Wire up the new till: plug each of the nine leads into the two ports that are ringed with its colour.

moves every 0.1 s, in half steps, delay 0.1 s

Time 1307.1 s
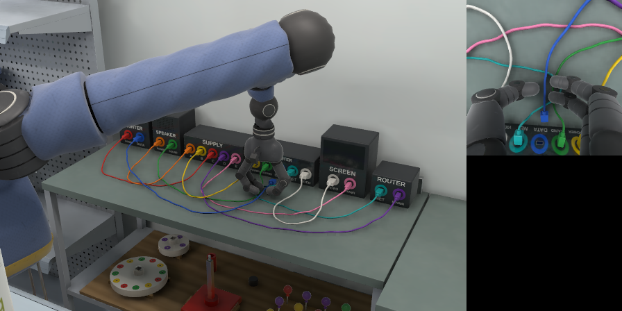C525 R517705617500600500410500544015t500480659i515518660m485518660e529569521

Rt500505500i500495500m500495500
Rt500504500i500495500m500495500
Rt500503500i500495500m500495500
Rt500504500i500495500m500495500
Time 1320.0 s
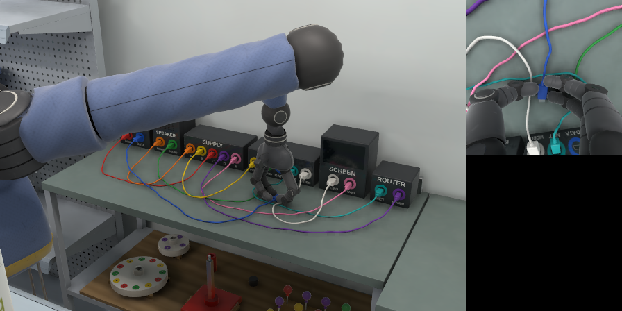C525 R524707611500600500427500569010t500479658i515507660m485516661e532574512

Rt500522488i500485490m500482490
Rt500524486i500482488m500480489
Ri500481488m500480489
Rt500524485
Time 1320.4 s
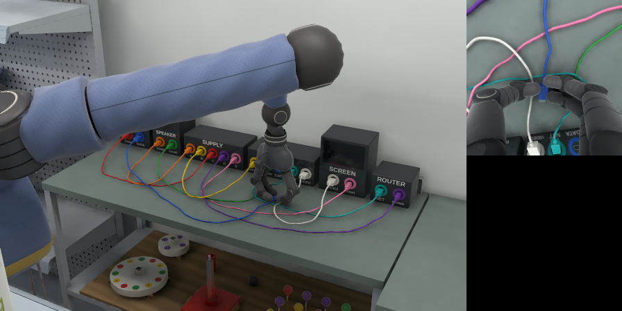C525 R524707610500600500427500569006t500482658i515508660m485515660e532574512

Rt500524484i500480487
Rm500479488
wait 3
R496496499
R497494500
R498486499
R498478499
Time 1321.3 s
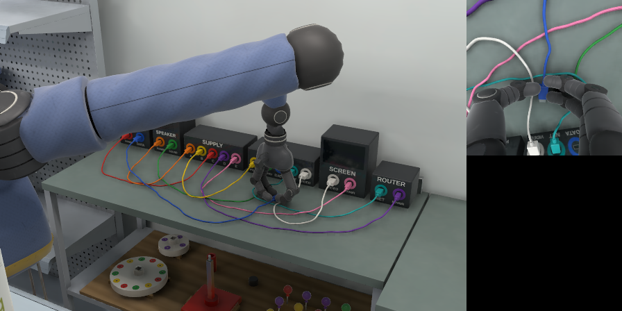C525 R524707610500600500427500569006t500482659i515508661m485515660e532574512

R496470499
R496466499
R497464500
R497466500e497484498
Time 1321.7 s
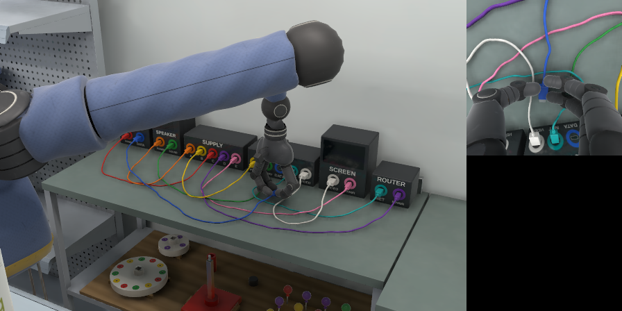C525 R524702610500600500427500569006t500482659i515508661m485515660e532572510

R497478500
hold
hold
R495488521497490505500
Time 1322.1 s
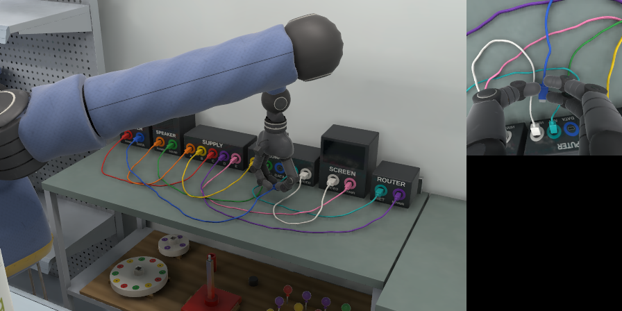C525 R524697610500600500427500569006t500482659i515508661m485515660e531569510

R490480542493480510500
R488480555491476513500
R490488556489476512500
R489496554489476512500
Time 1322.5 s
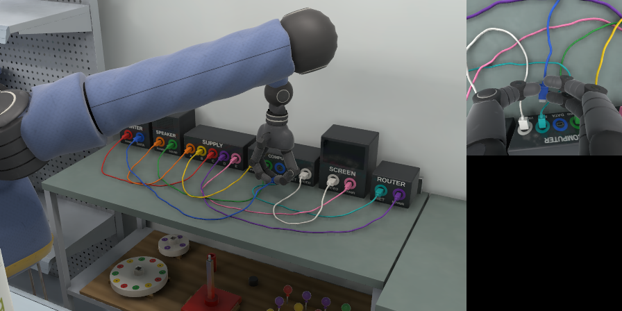C525 R523695617494600496420497560006t500482659i515508661m485515660e529568520

R490502549490478510500
R492502529494486505500
R495498511
hold
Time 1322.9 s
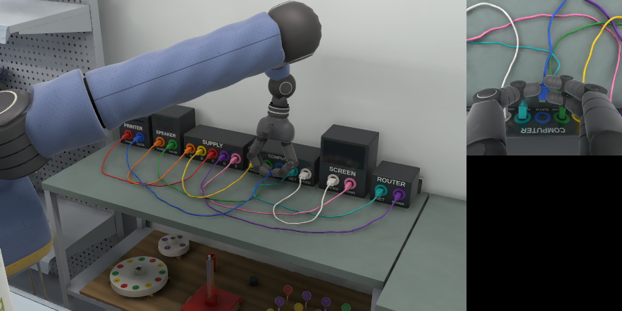C525 R522695627487598488412495548006t500482659i515508661m485515660e524568536

hold
R502496511e494500515
R508496523500498500500e489502529
R511496527e489506534
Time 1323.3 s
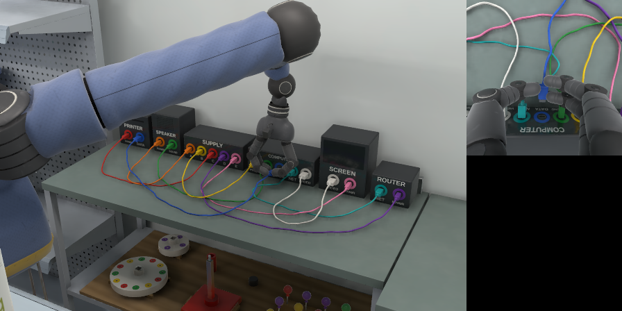C525 R522695628488598488412495548006t500482659i515508661m485515660e524567537

R510496524501498498500e491506528
R508494520
R505496513
R503500509500500497500
